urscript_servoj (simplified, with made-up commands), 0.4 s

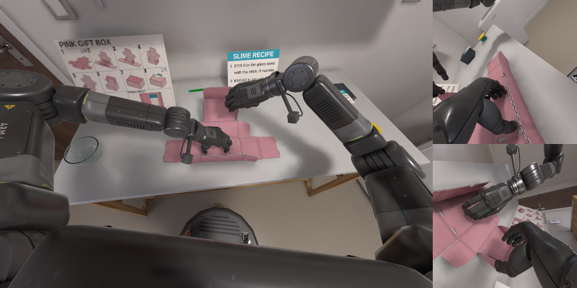R joints 64 32 -51 102 80 -69 -61, 508 -36 939, 50 16 -85, -30 95 0, 45, tips 15 17 124, 21 77 125, 4 77 125, -12 78 122, -28 80 110. L joints 95 41 -114 120 64 -33 12, 383 44 818, 11 1 -99, -22 98 -1, 65, tips 15 -7 125, 21 -87 126, 4 -87 125, -12 -88 121, -27 -90 109. Torso joints 250. Base. Head 6 54. Camera 100 8 1325, 53 6 -85, 10 -99 -1
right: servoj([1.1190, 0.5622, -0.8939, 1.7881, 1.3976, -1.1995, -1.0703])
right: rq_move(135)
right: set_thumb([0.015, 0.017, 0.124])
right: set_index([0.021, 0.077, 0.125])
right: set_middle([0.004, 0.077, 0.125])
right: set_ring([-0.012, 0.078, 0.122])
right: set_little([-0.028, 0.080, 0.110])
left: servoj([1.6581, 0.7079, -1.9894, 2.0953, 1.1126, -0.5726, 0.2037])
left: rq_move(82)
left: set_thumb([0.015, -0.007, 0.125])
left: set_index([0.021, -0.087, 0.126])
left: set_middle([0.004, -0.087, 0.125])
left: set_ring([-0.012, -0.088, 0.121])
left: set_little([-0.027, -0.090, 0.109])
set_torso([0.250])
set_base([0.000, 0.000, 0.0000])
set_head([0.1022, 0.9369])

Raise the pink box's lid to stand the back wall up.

right: servoj([1.1183, 0.5267, -0.8924, 1.7982, 1.2656, -1.1545, -0.8163])
right: rq_move(112)
right: set_thumb([0.015, 0.012, 0.124])
right: set_index([0.021, 0.082, 0.125])
right: set_middle([0.004, 0.082, 0.125])
right: set_ring([-0.012, 0.083, 0.122])
right: set_little([-0.028, 0.085, 0.109])
left: servoj([1.6250, 0.7063, -2.0015, 2.0801, 1.0762, -0.5653, 0.2134])
left: rq_move(122)
left: set_thumb([0.022, -0.023, 0.124])
left: set_index([0.021, -0.075, 0.125])
left: set_ring([-0.012, -0.087, 0.121])
set_torso([0.249])
set_base([0.000, 0.000, 0.0002])
